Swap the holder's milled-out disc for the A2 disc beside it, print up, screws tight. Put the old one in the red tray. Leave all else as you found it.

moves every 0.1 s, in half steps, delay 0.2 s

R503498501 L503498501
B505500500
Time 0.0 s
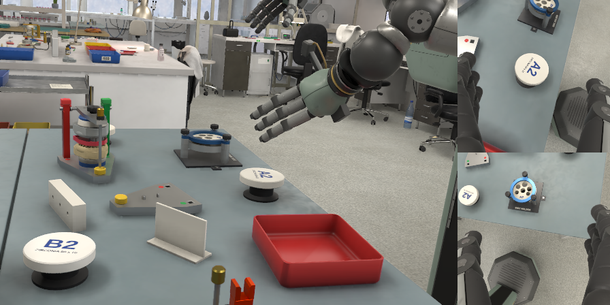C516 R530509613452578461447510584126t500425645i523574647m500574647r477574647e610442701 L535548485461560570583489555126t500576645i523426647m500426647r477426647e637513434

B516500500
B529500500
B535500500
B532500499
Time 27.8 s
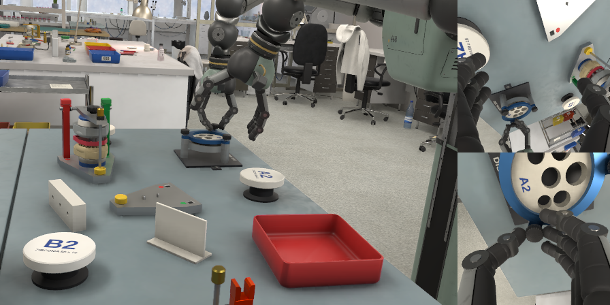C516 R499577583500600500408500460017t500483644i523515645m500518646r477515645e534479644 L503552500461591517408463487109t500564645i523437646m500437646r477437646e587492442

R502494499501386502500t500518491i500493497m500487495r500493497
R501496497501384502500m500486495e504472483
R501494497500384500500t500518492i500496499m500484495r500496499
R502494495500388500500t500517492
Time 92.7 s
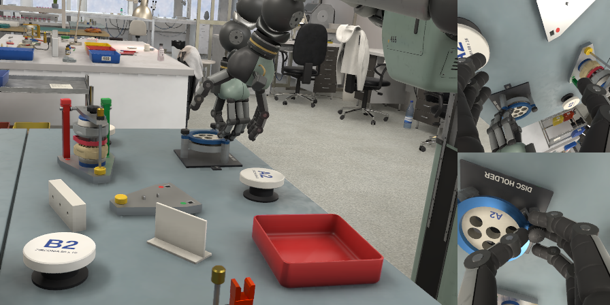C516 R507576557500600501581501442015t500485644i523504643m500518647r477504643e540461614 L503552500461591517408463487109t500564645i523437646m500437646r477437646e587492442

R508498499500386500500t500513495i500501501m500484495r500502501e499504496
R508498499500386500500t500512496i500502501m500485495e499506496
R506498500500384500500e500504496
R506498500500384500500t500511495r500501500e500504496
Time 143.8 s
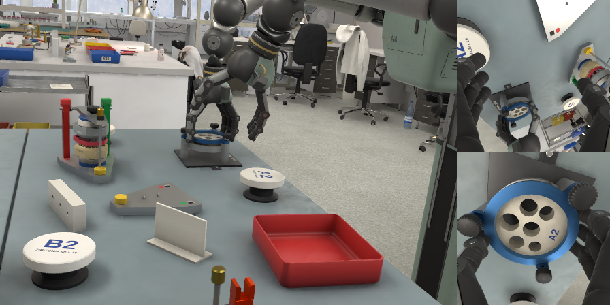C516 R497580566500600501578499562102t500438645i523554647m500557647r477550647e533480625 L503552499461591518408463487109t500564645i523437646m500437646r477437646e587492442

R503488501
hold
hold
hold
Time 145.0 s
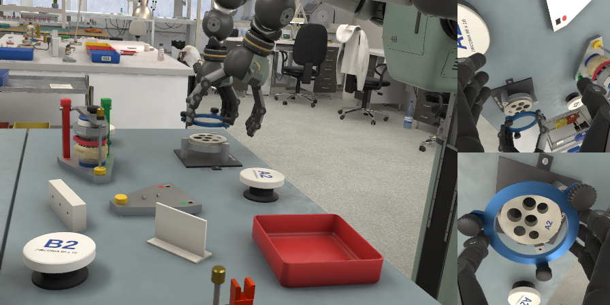C516 R494567573500600501578499562102t500437645i523554646m500557647r477550647e535470632 L501553515468594514406470488109t500564645i523437646m500437646r477437646e574481453

R471502595e503500552 L489504603492500484500e433450614
R473502596e506504554 L491504604492500484500e439454625
R474502594500500500500e505512552 L491504602492500486500e449466629
R474500594 L491504602492500486500e457482633
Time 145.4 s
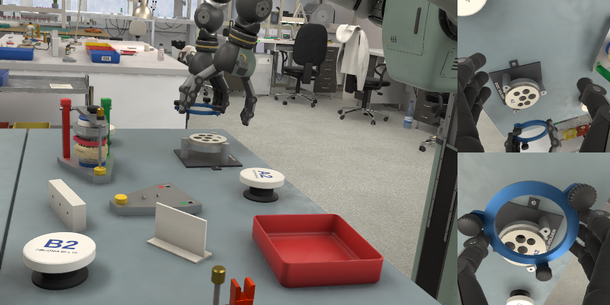C516 R488567591501600501578499562102t500437645i523554646m500557647r477550647e536469645 L498554535478597508403479489109t500564645i523437646m500437646r477437646e559469478

R472500594 L491506604492500486500e466488640
R473502590 L492516600493500488500e475502639
R476502582 L493530593494500490500
R484500558 L496548568495500493500
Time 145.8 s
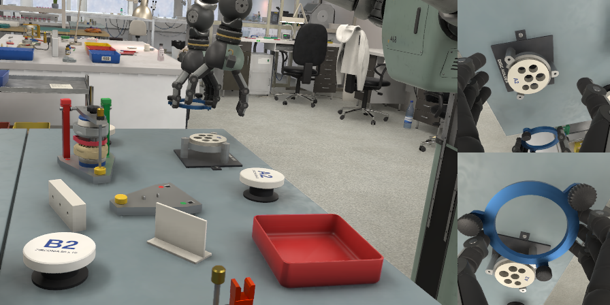C516 R481568612501600501578499562102t500437645i523554646m500557647r477550647e538470655 L495556557489599502401490490109t500564645i523437646m500437646r477437646e552466507

R490498534 L498558539499500496500
R497496514 L502550516
L503532503
L504516499
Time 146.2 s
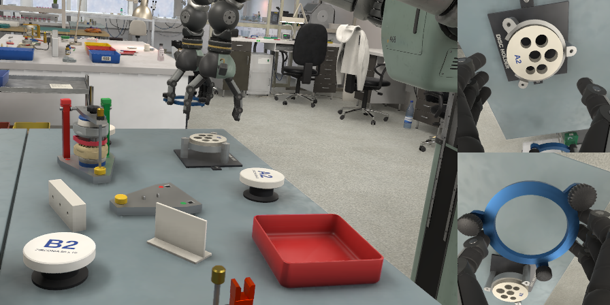C516 R477568624501600500578499562102t500437645i523554646m500557647r477550647e539471658 L494567570495600499401495490109t500564645i523437646m500437646r477437646e549474521

R504498499
hold
hold
hold
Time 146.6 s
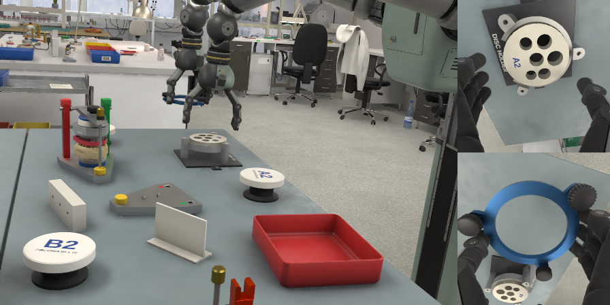C516 R477568623501600501578499562102t500437645i523554646m500557647r477550647e539471658 L494570571495600500401495490109t500564645i523437646m500437646r477437646e549476522

hold
R504496494 L502498495
R503496492 L503496492
hold
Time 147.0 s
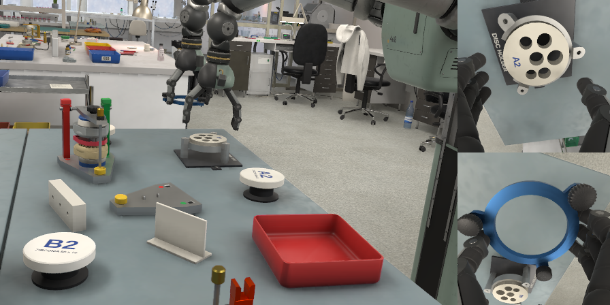C516 R477568623501600501578499562102t500437645i523554646m500557647r477550647e539471658 L494570571494600500401494490109t500564645i523437646m500437646r477437646e549476522

L503498497
hold
hold
L501512497t500498500i500502500m500502500r500502500
L500528496498500501500t500497500i500501500m500501500r500501500
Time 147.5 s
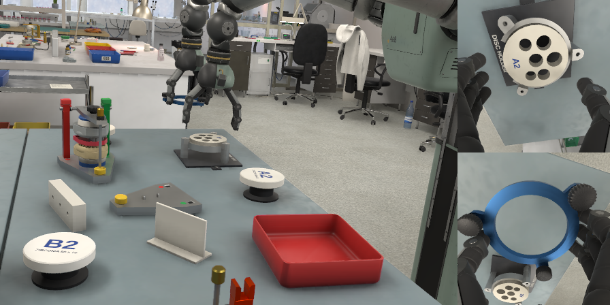C516 R477568623501600501578499562102t500437645i523554646m500557647r477550647e539471658 L494570570494600500401494490109t500564645i523437646m500437646r477437646e549475521

L500540494t500491501i500505501m500505501r500505501
L500542496t500499500i500502500m500502500r500502500
L501534497t500498500i500504500m500504500r500504500
L504522499t500492501i500505501m500505501r500505501
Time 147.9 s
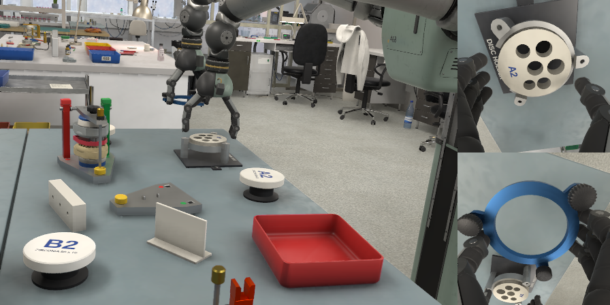C516 R477568623501600501578499562102t500437645i523554646m500557647r477550647e539471658 L493578569494600499401494490101t500559646i523440647m500440647r477440647e548480522

L504508499t500502500i500501500m500501500r500501500
Lt500498500i500502500m500502500r500502500
Lt500497500i500501500m500501500r500501500
Lt500500499i500499500m500499500r500499500
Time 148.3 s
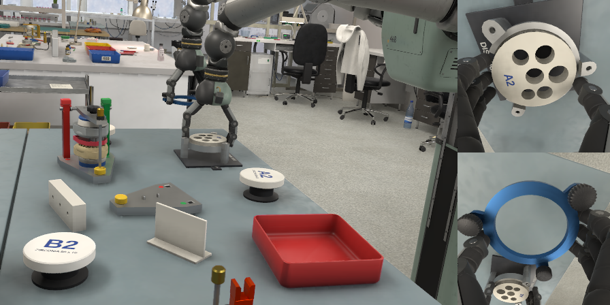C516 R477568623501600501578499562102t500437645i523554646m500557647r477550647e539471658 L493581569494600499401494490098t500560646i523443647m500443647r477443647e548482523

Lt500501500i500501500m500501500r500501500
Li500504500m500504500r500504500
Lt500501500i500504500m500504500r500504500
Li500504500m500504500r500504500
Li500504500m500504500r500504500
Li500504500m500504500r500504500
Li500504500m500499500r500504500
Li500499500r500504500
Lr500504500
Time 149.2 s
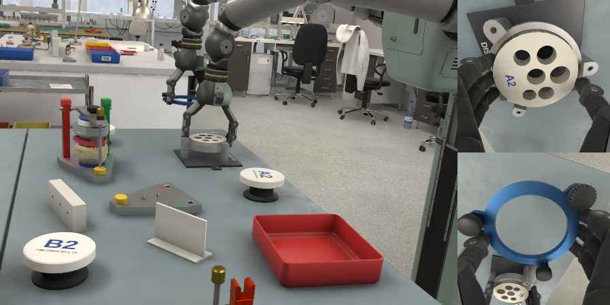C516 R477568623501600501578499562102t500437645i523554646m500557647r477550647e539471658 L493581570494600499401494490096t500561645i523449647m500448647r477450647e548482523

Lr500504500
Lr500504500
Lr500504500
Lr500505500
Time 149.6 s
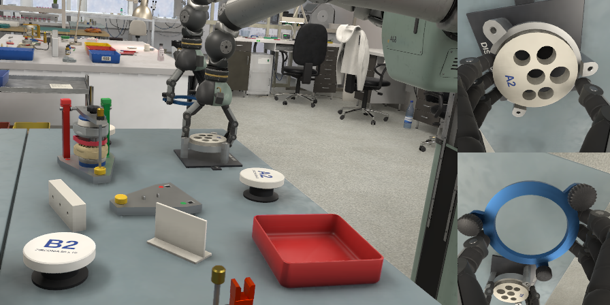C516 R477568623501600501578499562102t500437645i523554646m500557647r477550647e539471658 L493581569494600499401494490097t500561645i523448647m500447647r477455647e548482523

Lr500505500
Lr500505500
Lt500490501i500502500m500502500r500501500
Lt500488501i500503500r500502500
Lm500503500
Li500503500m500503500r500504499
hold
Lt500490500
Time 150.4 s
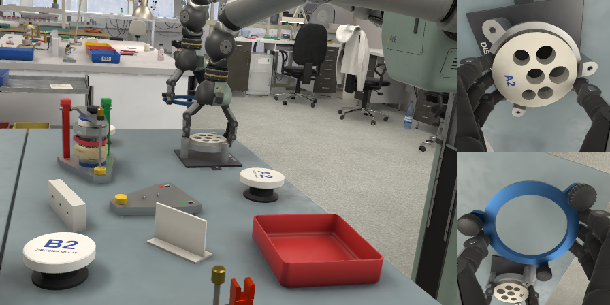C516 R477568623501600501578499562102t500437645i523554646m500557647r477550647e539471658 L493581570494600499401494490093t500558645i523448647m500447647r477457647e548482523

Lt500488501i500505500m500504500r500505500
Lt500487501m500505500
Lt500487501i500506500m500506500r500506500
Lt500486500i500507500m500506500r500507499
Lt500485500m500507500
Li500508500r500507499
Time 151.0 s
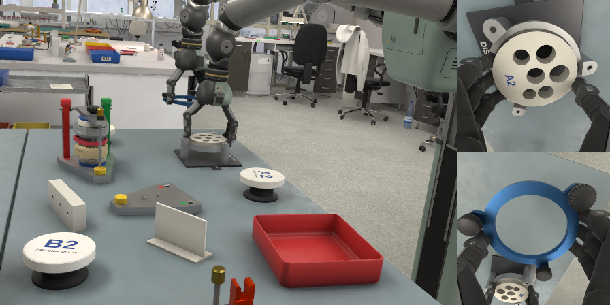C516 R477568623501600501578499562102t500437645i523554646m500557647r477550647e539471658 L493581570493600499401493490089t500555644i523449647m500448647r477459646e548482522

Lt500484500m500508500r500508499
hold
Lt500482500i500509500m500509500r500509499
L503498497
L503494497t500480500i500510500m500510500r500510499
L503490497
L503486497t500479500i500511500
L503480497
L503478497t500477499i500512500m500512500r500512499
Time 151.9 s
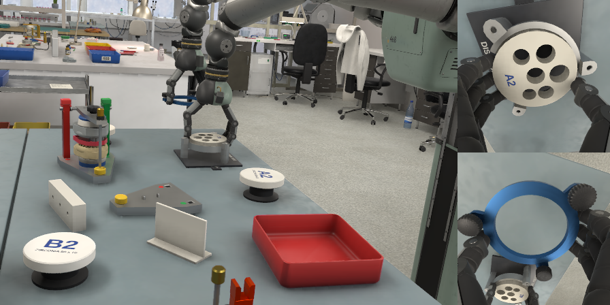C516 R477568623501600501578499562102t500437645i523554646m500557647r477550647e539471658 L493580570494600499401494490088t500555645i523449647m500448647r477459646e548482522

R506496498
L504492499t500475499i500513500m500513500r500513499
L504494499
Lt500474499i500515500m500514500
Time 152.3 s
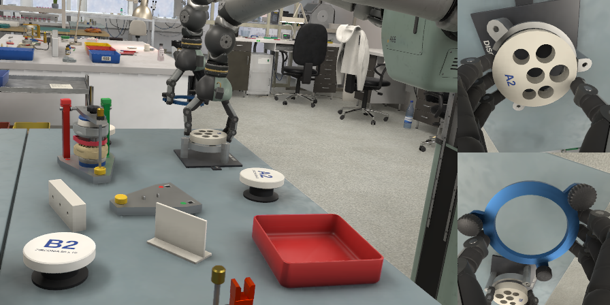C516 R477568623501600501578499562102t500437645i523554646m500557647r477550647e539471658 L493578569494600499401494490088t500554645i523449647m500448647r477459646e548480522

L504492499t500473498r500514498
L504480499t500472498m500515500
L507464495
L511440485t500470497i500516499m500516500r500515498
L516428468501502502500
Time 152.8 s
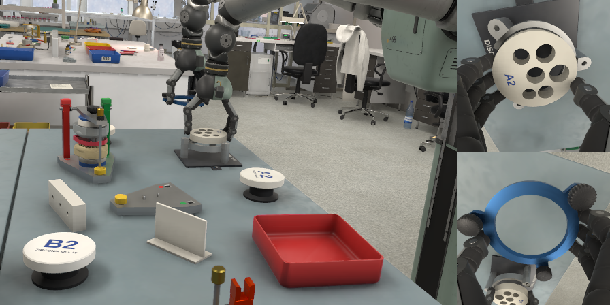C516 R477568623501600501578499562102t500437645i523554646m500557647r477550647e539471658 L493575569494600499401494490088t500554645i523449647m500449647r477460646e548478521

L525446437501506508500t500468497i500517500m500517500r500516498
L535474407503508514500e516470380
L540490392505510524500t500466497i500518500m500518500r500517498e530474357
L541494392504512533500e544482354
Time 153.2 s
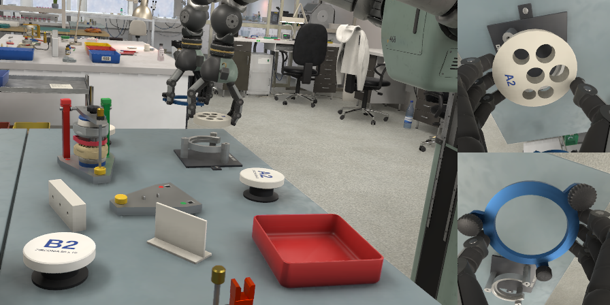C516 R477568623501600501578499562102t500437645i523554646m500557647r477550647e539471658 L497564560490599500401490493087t500554645i523449647m500449647r477460646e551469503

L543496395502514538500t500465496i500520499m500519500r500518498e555492360
L542494400499516535500e560498378
L544496397491518527500t500463495i500521499m500520499r500519497e564498394
L540496399486516518500e561500414
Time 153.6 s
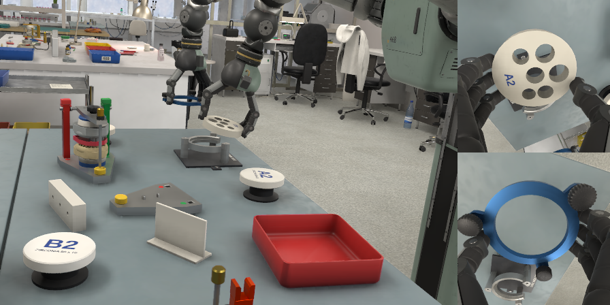C516 R477568622501600501578499562102t500437645i523554646m500557647r477550647e539471658 L505564537466594504406465502087t500553645i523449647m500448647r477459647e563467472

L538498399484516508500e560502427
L535496398482516503500e562502433
L535496398480516499500e563508437
L537496397481514496500e567526435
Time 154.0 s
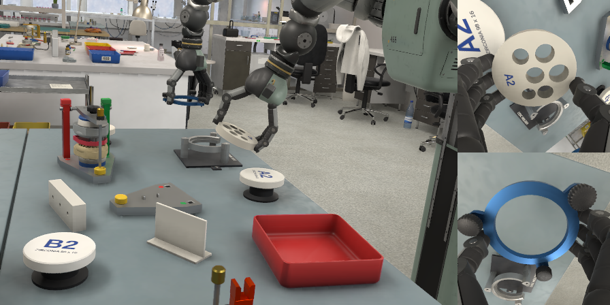C516 R477568623501600501578499562102t500437645i523554646m500557647r477550647e539471658 L513564515455589500412456517087t500553645i523449647m500448647r477459647e578467454

L537494397481514496500e572528438
L538494399481516496500e576534442
L537494397482516492500e577536449
L535496398484514487500e567524463
